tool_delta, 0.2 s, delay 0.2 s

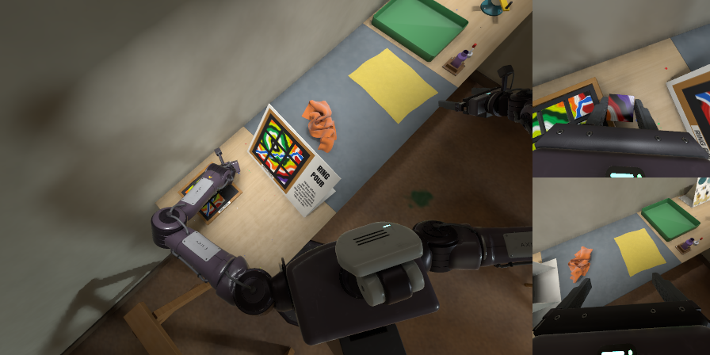R 589 809 535, -23 73 64, 94 -2 35, 110. L -238 1188 458, -17 85 50, 96 2 29, 47. Base. Camera 1251, -5 95 32, 100 5 0

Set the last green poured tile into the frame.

R500500500500500500500 L482492476482502530495 B500500500
